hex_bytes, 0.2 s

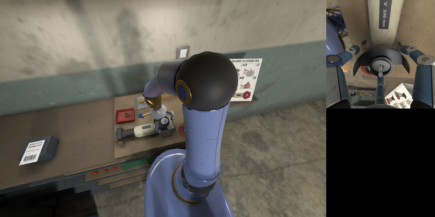R -7 597 374, 18 98 1, 23 -6 97, 104, tips 0 -61 147, 51 29 147, -52 30 147. Base. Head -14 52. Camera 697, 0 78 62, 100 0 0

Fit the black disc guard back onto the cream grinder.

8128047EE7A47097C04B280080C8067D87EC80681F7E3806800800800800800
